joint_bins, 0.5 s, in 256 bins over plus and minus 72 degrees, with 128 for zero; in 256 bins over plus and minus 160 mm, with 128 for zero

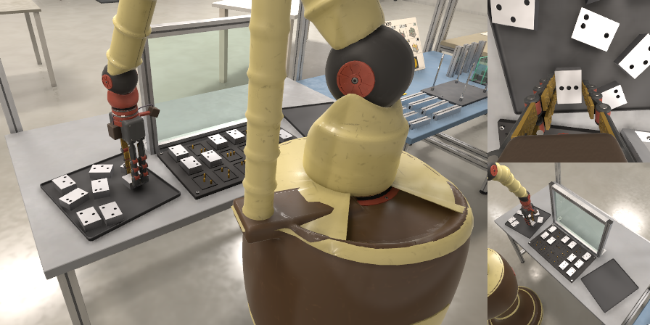R joints -39 35 38 81 0 26 -78, 484 366 50, 0 0 -100, 89 46 0, 41. Torso joints 358. Base. Camera -433 364 648, 80 -28 -54, -31 -95 4

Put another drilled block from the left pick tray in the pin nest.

128 125 127 129 128 130 128 61 128 128 128 128
